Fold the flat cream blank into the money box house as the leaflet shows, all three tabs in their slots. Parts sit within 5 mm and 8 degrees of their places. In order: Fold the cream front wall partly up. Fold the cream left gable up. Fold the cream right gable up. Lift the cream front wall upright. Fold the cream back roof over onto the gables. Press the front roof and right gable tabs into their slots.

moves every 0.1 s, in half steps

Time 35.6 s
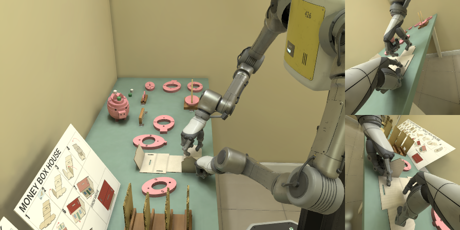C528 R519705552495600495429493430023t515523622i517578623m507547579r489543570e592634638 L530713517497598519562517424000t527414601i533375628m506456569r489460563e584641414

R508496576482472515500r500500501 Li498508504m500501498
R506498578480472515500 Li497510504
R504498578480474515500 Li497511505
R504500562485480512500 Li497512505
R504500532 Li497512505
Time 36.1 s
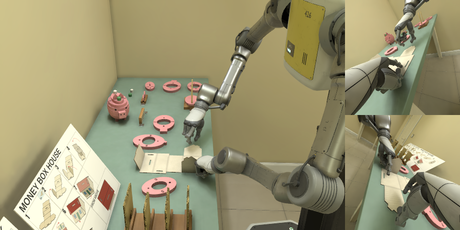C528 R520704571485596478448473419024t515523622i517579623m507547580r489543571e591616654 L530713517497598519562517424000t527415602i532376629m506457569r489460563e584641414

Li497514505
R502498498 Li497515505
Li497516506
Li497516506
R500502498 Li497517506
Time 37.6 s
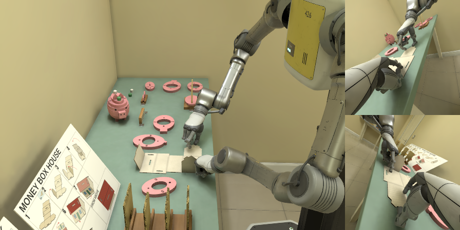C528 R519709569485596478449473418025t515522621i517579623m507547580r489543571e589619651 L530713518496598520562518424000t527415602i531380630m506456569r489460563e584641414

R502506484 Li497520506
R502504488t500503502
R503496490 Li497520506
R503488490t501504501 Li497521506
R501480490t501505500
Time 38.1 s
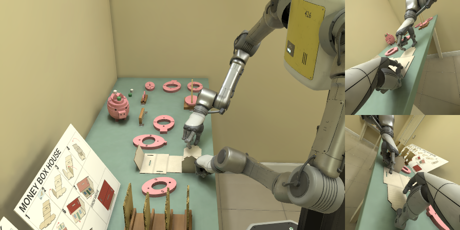C528 R520708567485596478449473418028t514518624i517579623m507547580r489543571e590619651 L530712518496598520562518424000t527415602i531381631m506456569r489460563e585641414

R500472488t501507499
R500466484t501508499
R501460478498500500500t502509498 Li498520505
R500456472t502510498
R500456466t502512498
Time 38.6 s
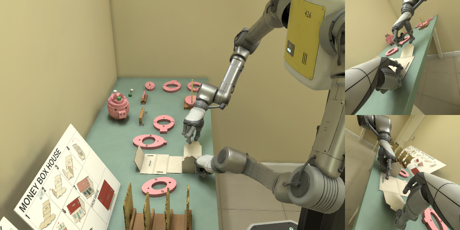C528 R519700564485596478449473418029t514517623i517579623m507547580r489543571e589617653 L530712517496598520562518424000t527415602i530383632m506456569r489460563e585641414

R499460460t502513498 Li499518504
R498464454t502513498
R495472450t502510498 Li499517504
R493480446
R491488447t501505500 Li499516504
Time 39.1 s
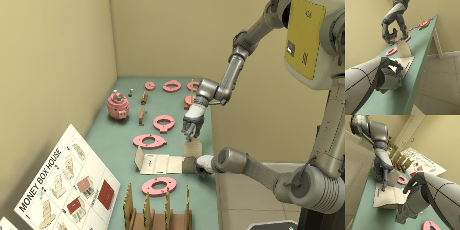C528 R518691553485596477449473418017t516529620i517579623m507547580r489543571e587619650 L530712517496598521563519424000t527415602i530383632m506456569r489460563e585641414

R489494449t500501501 Li499516504
R489500449t500499501 Li499516504
R492504457t499497501
R499500494t499496501 Li499515504
R503494536t499496501
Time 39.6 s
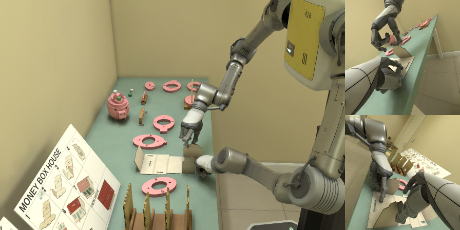C528 R516691543485596477449473418019t516527622i517579623m507547580r489543571e584625644 L530712517496598521563519424000t527415602i531383631m506456569r489460563e585641414

R506492560t499496501 Li499515504
R505490566 Lm501500500
R493474570t500498500
R483458569 Li499514504
R486466544
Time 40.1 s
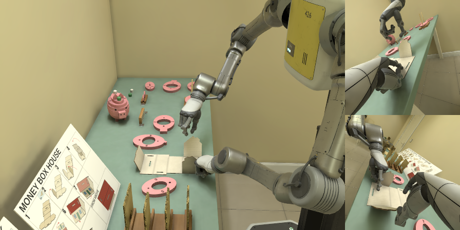C528 R515686560485596477449472418024t515523623i517579623m507547580r489543571e585611655 L530712517496598520563518424000t527414602i531382631m506456569r489460563e585641414

Lm500500499
R500498500
Li499514504
R496498499502502498500t500502500i499499501
R479498497505512493500t501506500i500496501 Li499513504
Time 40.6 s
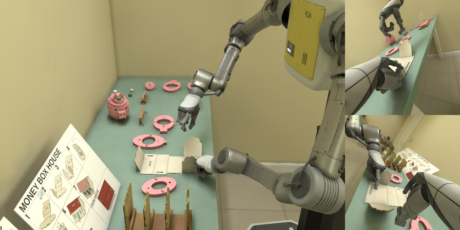C528 R513684563486596478448474419023t515524623i517579624m507547580r489543571e584608657 L530712517496598520563518424000t527414602i531382631m506456569r489460563e585641414

R459496493509524489500i500495500
R446494491510532485500t501505500i501495500
R444494491510534485500t500501499i500499499
R445494493512534484500t501509497i502491497m500500499r500500499 Lm500501500
R447494493512532484500t500502500i500498500m500500501r500500501e455524464
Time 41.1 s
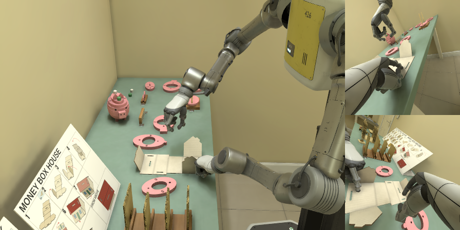C528 R500683561495599489424489435009t517533621i518570622m507547579r489543571e578616650 L530712517496598520563518424000t527415602i531382631m506457569r489460563e585641414

R446492491512532484500t500504500i500497500m500501500r501500500e449518462
R444494491512532484500t499497501i499502501m500500501r500500501
R445494493512532484500 Lm500500499
R447494493512532484500i500500501
R446494491512532486500
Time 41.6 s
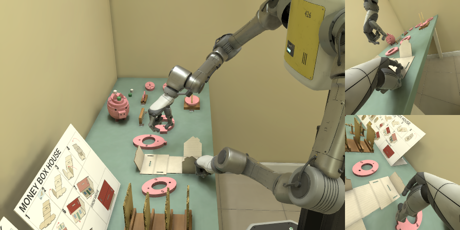C528 R486682560509600499409507460012t516531622i518571624m507547580r489543572e564620639 L530712517496598520563518424000t527415602i531382631m506456569r489460563e585641414

R446496491512534486500 Li499513504
R446500491512534484500
R446506489512532484500
R441516482508532483500 Lm501501499
R434528474504532483500
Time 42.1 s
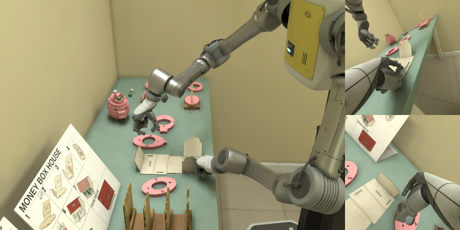C528 R473684557522597502404523486012t516531622i518571624m507547580r489543572e549623623 L530712517496598520563518424000t527415602i531381631m506457569r489460563e585641414

R432540471502532484500 Li499513503
R436550470502530484500
R461552477503522490500
R488550485501512496500e486508455 Lm500500499
R509548495 Li498514504
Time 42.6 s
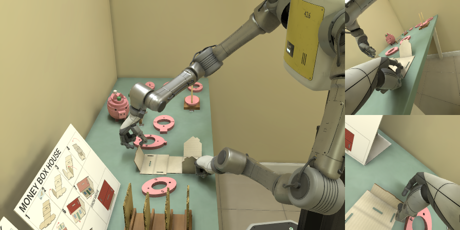C528 R462697551535594497407535508012t516531622i518571624m507547580r489543572e539625604 L530713517496598520562518424000t527415602i532381630m506457569r489460563e585641414

R516544500 Li498515505
R512528500 Li498515505
R504510499
hold
Lm501500500
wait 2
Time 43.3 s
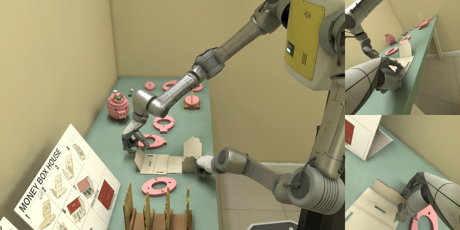C528 R463702550534594497406534508012t516531622i518571624m507547580r489543572e540627602 L530712517496598520562518424000t527415602i531381631m506456569r489460563e585641414

R501500504
hold
R503498504
R502498502
hold
hold
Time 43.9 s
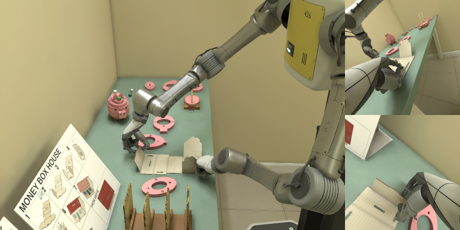C528 R463702551534594497406534508012t516531622i518571624m507547580r489543572e540627603 L530712517496598520562518424000t527415602i531381631m506456569r489460563e585641414

Rt500503500i500496500 Lm500500499
Rt501504500i501494500 Li498515505
Rt501504500
Rt501504500i501494499
Rt500504501i500494500
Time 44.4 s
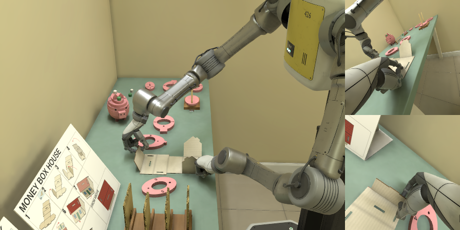C528 R463702551534594497406534508003t517536622i519563624m507547580r489543572e540627603 L530712517496598520562518424000t527415602i531381631m506456569r489460563e585641414

Rt501504500i500495500
Rt501505500i501495500 Lm500501500
Rt501506500i501495500 Li499515504
Ri501495500
Rt500501500i500499500
Rt500503498i500496497m500500499r500500499
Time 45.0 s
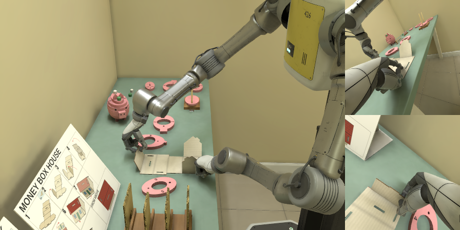C528 R463702551534594497406534508000t518541623i520558625m507547580r489543572e540627603 L530712517496598520562518424000t527415602i531382631m506457569r489460563e585641414

Rt501507497i501492495m500500497r500500497
Rt501510496i502490494m500500496
Rt501509496i502491495r500500497
R504488499501500504500t501510496m500500497r500500497
R510470499501500510500t501509496m500500497r500500497 Lm500500499
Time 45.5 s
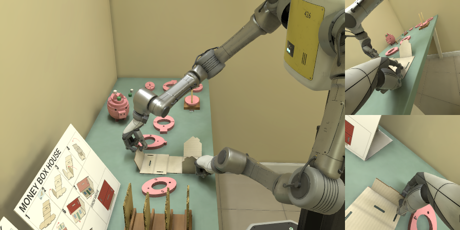C528 R464701551533594497406534508000t518542622i520557623m507547576r489543568e541627603 L530712517496598520562518424000t527415602i531382631m506457569r489460563e585641414

R522448499500500518500t501509497m500500497r500500497 Li498514504
R534428498501500526500t501509497m500500497r500501497
R548418498502500530500
R556420497502500532500t501509496m500500497r500501497e545508553 Lm501500500
R566426495502500532500e546510546
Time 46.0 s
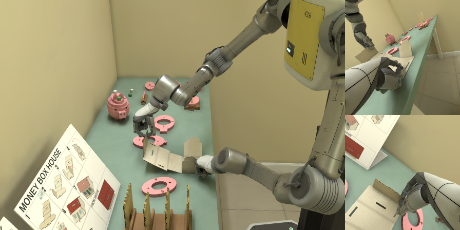C528 R473682550507600499401507509000t518542622i520557623m507547571r489545563e551630616 L530712517496598520562518424000t527415602i531382631m506456569r489460563e585641414

R572434493504500532500t501510496m500500497r500501498e549514538
R580442492504500530500 Li499514504
R586450493502498530500t501510496m500501498r500501499
R592460492502498530500
R596470491504500530500e567524515
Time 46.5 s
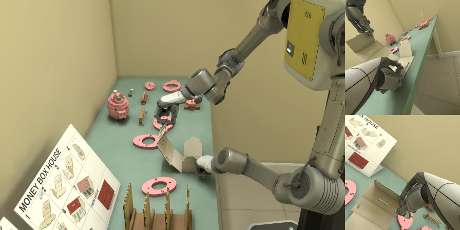C528 R491669549481598501402481508000t518542623i520558624m507548568r489546561e566635624 L530712517496598520562518424000t527415602i531381631m506456569r489460563e585641414

R598482491504500530500e568524511
R596492491502500528500e570524509
R594502492502500528500e571524507
R590510492503500526500e569520503
R556510495502500516500
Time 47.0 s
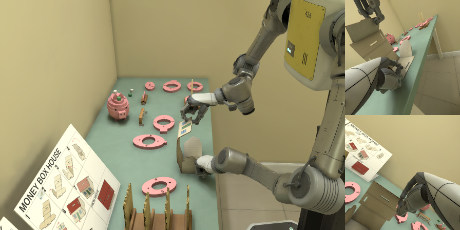C528 R515666547454589504412454508000t518540624i520558623m507548568r489546561e584640626 L530712517496598520562518424000t527415602i531381631m506456569r489460563e585641414

R500504500499500496500
R448504503499500480500t502513494i501491497m500501500r500501499
R420508506498498472500e437484494 Li499514504
R412512507498498470500e427476495
R412512507498500468500e424474492 Lm500500499
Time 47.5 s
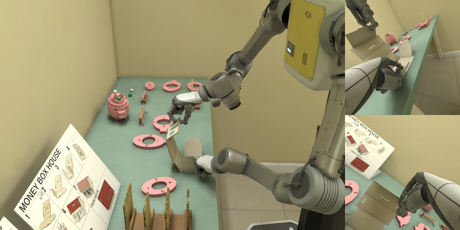C528 R502667548467594503406467508000t518540624i520558623m507549568r489547560e575638626 L530712517496598520562518424000t527415602i531382631m506456569r489460563e585641414

R434508505497500474500
R468504502498500486500
hold
Li498513504m500501500
hold
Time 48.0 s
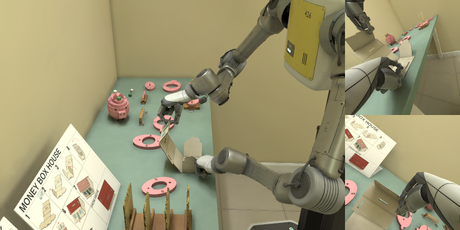C528 R494668549478598502403478508000t518541623i520558624m507549568r489547560e568635624 L530712517496598520562518424000t527415602i531381631m506457569r489460563e585641414

Rt501506497i501495498
R500502502t500501500i500499500
R501502504t500499500i500501500
R503502508
R503500524t500499500i500501500
R504498548t500499500i500501500
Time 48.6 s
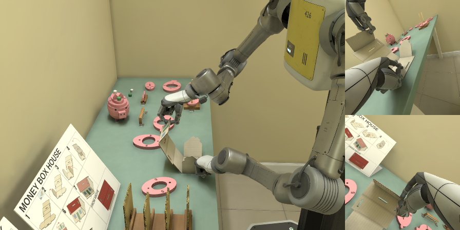C528 R494668549479598502403479508000t518540623i520559624m507549568r489547560e569635626 L530712517496598520562518424000t527415602i531381631m506457569r489460563e585641414

R507504570500496500500t499495499i499505499m500500501r500500501e528466563
R510514579500492500500t499493499i498510499m500499505r500498505e538456576
R509520571498484500500t499491499i498511500m500498508e538448576
R507520552498472500500t499492499i499509500m500498508r500499506 Li498514504m501500499
R505520536500464502500t499495500m500500506r500499506
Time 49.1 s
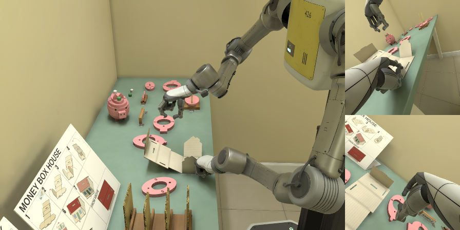C528 R496672567479598499402479497013t516530622i518572623m507547576r489545565e578623644 L530712517496598520562518424000t527415602i531381631m506457569r489460563e585641414

R502522528500460502500i500502500m500500504r500499505
R501524526498460502500r500499504
R499524526498460502500
R497524525498460500500m500500501
R497524523498460500500
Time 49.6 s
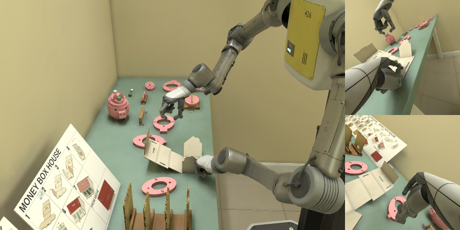C528 R496678574479597492410477463016t516528623i518574623m507547580r489544571e581611655 L530712517496598520562518424000t527415602i531382631m506456569r489460563e585641414

R495524521498460502500
R493524521498460502500
R490524519498460500500 Li499513504
R490522517498460500500 Lm500500501
R490524517498460500500 Lm500500501
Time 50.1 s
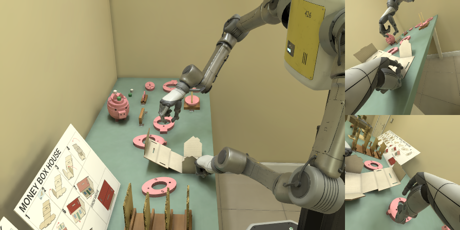C528 R494684579482597483429476434016t516528623i518574623m507547580r489544571e576602658 L530712517496598520562518424000t527415602i531382631m506456569r489460563e585641414

R490524515498462500500 Lm500501500
R488522514500462500500 Lm500500499
R487522512500460502500
R487522510500460502500
R489524508500460500500e448502471
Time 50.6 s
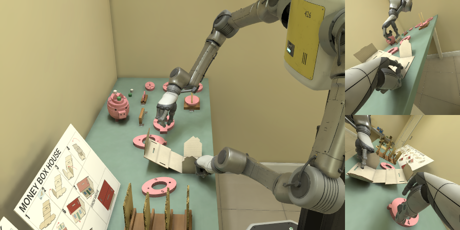C528 R491691583488597477456474414016t516528623i518574623m507547580r489544571e563597654 L530712517496598520562518424000t527415602i531382631m506456569r489460563e585641414

R491518505500470498500
R496508503500484498500
R500500500 Lm500501500
hold
hold
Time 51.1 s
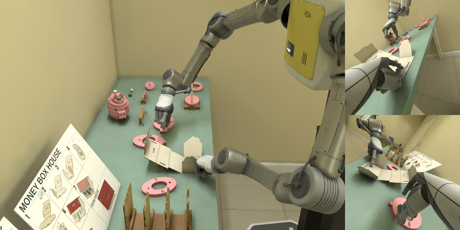C528 R490693583492597476469474408016t516528623i518574623m507547580r489544571e558598651 L530712517496598520562518424000t527415602i531381631m506457569r489460563e585641414

Lm501500500
hold
R501500496
hold
R501500496
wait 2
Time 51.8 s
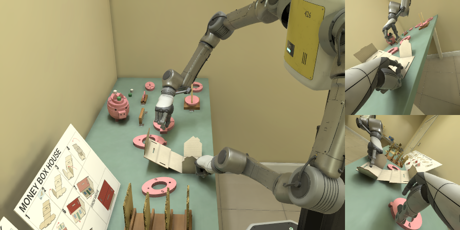C528 R490693583492597476469474409016t516528623i518574623m507547580r489544571e558598651 L530712517496598520562518424000t527415602i531381631m506457569r489460563e585641414

R500498500i500501500 Li499513504
Rt501509502i499510503m499500506r500499501
Rt505530502i500533506m498511534r500500520
Rt510556493i506563493m497558554r497525550
Rt511560482i508561484m498605530r493580551
Rt510546478i509543477m500603492r492608512
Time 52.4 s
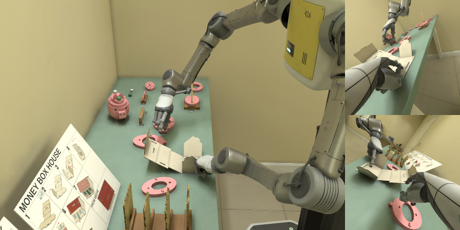C528 R490693583492597476469474409025t524579620i522635621m504604637r486571625e558598651 L530712517496598520562518424000t527415602i531381631m506457569r489460563e585641414

Ri507518486m501560474r495583482
Ri504505495m501513491r500527486
Rt500501498i502496504m500490508r501502498
Rt499496501i502485513m500442524r501476515
Rt498490501i503479517m501396495r505420510
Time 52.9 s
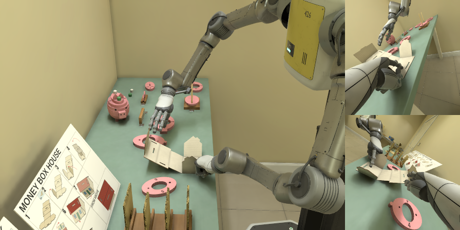C528 R490693583492597476469474409033t530602604i529650610m505652622r482647614e558598651 L530712517496598520562518424000t527415602i531381631m506457569r489460563e585641414

Rt498486499i503477516m501401450r507396469
Rt498487498m500445438r506426440
Rt500495496i500489505r503474447
Rt499496500i499493503
Rr500500493 Lm500500499
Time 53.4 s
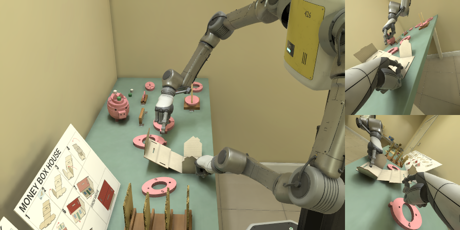C528 R490693583492597476469474409000t528588601i531621630m506542576r490540569e558598651 L530712517496598520562518424000t527415602i531381631m506457569r489460563e585641414

R499506496498500500500r500501495
R489542489494498497500m500500497
R479576479491496493500 Li498512504
R477572461491496493500
R483546450493496495500
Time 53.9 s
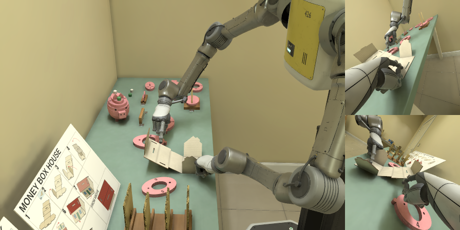C528 R487704580495595471470471409000t527586602i531619631m505543575r490541564e553609641 L530712517496598520563518424000t527415602i531381631m506456569r489460563e585641414

R498506456495494495500m500500497
R510478466497490490500 Lm500501500
R519462475496486484500
R523460477493482479500m501500497 Li499513504
R525460475493480475500 L504516497487502496500
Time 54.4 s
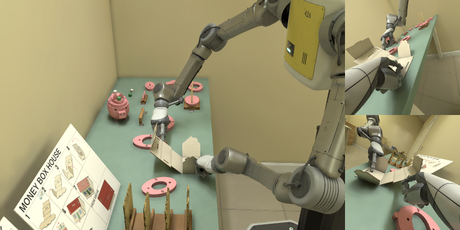C528 R489701570509593465475468408000t527586602i530617632m505543573r490541564e547607637 L530712517496598520562518424000t527415602i530381631m506457569r489460563e585641414

R526464470492478471500i502503499 L504514497485502496500
R524472467492476469500 L504512497483500496500i501514504
R523480463494476471500i502504498m500500497 L504512497483500494500
R525484460494478472500
R531488458495482476500 Li501514505m501500500
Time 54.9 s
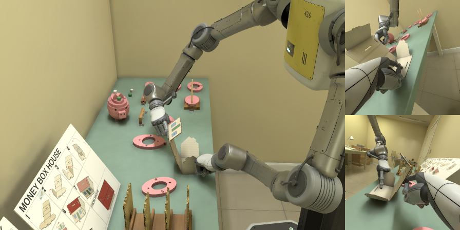C528 R496694562539585464485467407000t527586602i531619631m506543572r490541564e537605627 L530712517495599515563515423000t527415602i530381631m506457569r489460563e584640414

R536490455496488486500 L504516497i502514505
R540492454497494494500m500500498
R541494460i501500500 Li502513504m500499500
R539498471500500502500 Li503512504
R534502481
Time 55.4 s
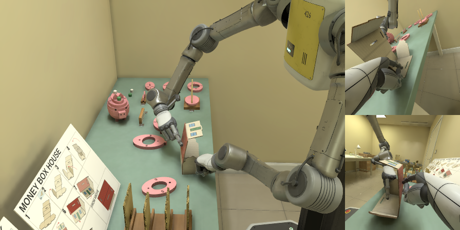C528 R506693551546582465488466407000t527586602i531620630m505544571r490541564e536605627 L530712517495599515563515423000t527415602i530381631m506456569r489460563e584640414

R529504490i501500501
R520504495i502499501 Li503512503
hold
Ri503500500
R506502499500498500500i503500500 Li502514503m501501500
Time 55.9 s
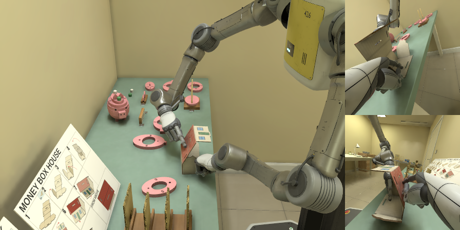C528 R509693550545582464488466407000t527586602i530620631m505544571r490541564e538606629 L530712517495599515563515424000t527415602i531381631m506456569r489460563e584640414

hold
Li502514504
R508502497i503500500 Li501515504
R510504497
R510504499 Lt500499499i500515505
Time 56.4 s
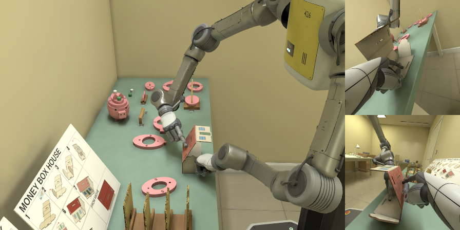C528 R510693550546581464487466407000t527586602i531620631m505544571r490541564e538606629 L530712517495599515563515423000t527415602i533382630m506457569r489460563e584640414

R510506499i503500499 Li499514505m499500500
L501514496485502494500
Ri502498500 L501512496481500494500i498513504
R506502497i502496501 L502510498479500495500t500499498m501500500
L502510498479500495500i497514504
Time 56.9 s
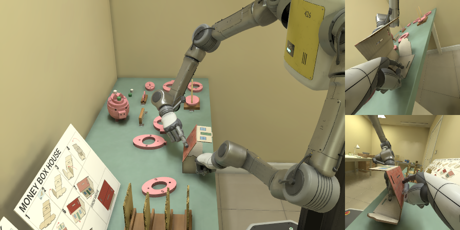C528 R510694550546581463487465407000t527586602i531621630m505544571r490541564e539606629 L530711517496599512562512423000t527415603i535381631m505457569r489460563e582640415

L502510500477500495500i496514504
L502508500477500495500
R506504499i502496502 L500508500475500493500i495514504
R506504499i502496502 L500510498477500493500
R505506493i502496502 L502512498481500494500i495514504
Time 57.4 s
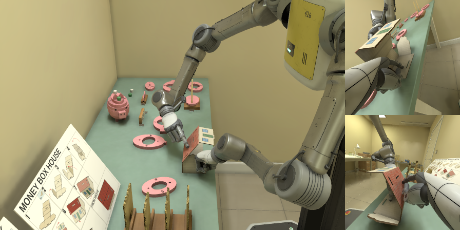C528 R511694550546581464487465407000t527586602i532619631m505544571r490541564e539606629 L531710517496600502562504422000t527415602i534381631m506457569r489460563e577638416

R507510489 L502514498i494515505
R507512489i501497501 L501518496489500495500
R507516495i500497501 L501520494495500495500i494515505
R508518499 L501522492497500494500
R508516501i498497501 L501522492497498496500i495515504
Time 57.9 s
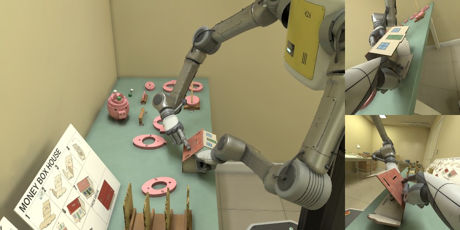C528 R512696548546581463488465407000t527586602i534620630m505544571r490541564e539608627 L531710518496600505561506421000t527414601i531382631m506456569r489460563e578638416

R508514499 Lt500500501
Ri497494503 L501520492491498495500
Ri497494503
Ri496493503 Li497513504
R502504500i496492503
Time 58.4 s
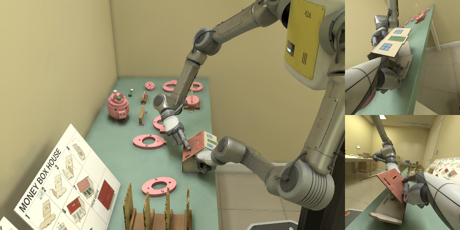C528 R513697549546580462488464408000t527586602i533622630m505544571r490541564e539609627 L531710518496600507561508422000t527414601i530382632m506456569r489460563e579639416

R497490508i496491503 Lt500501501
R492474519506502501500i496491503 L501518492491498495500
R495466535507512505500 L499520496501494496500
R502466546509524509500i501501500 L500520500513492494500i497513503
R509472551509532511500i502505499 L502514500511494494500
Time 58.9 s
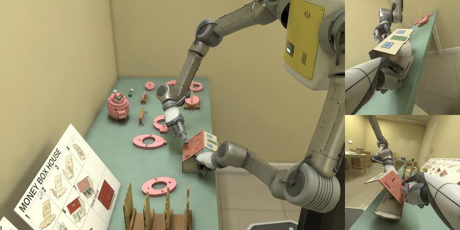C528 R512691556538584462479469408000t527586602i530614633m505544571r490541564e543602637 L531711519496599516564515424000t527415602i530385632m506456569r489460563e583641415

R511474551509534511500i502505498 L502506498503496496500i498509502
R513478551509536509500 L502500498500498498500t500501501
R518482548509536507500 L502496498500500500500
R526488543508534501500 L503494496503500504500
R531492538507534493500 L509496495507500507500
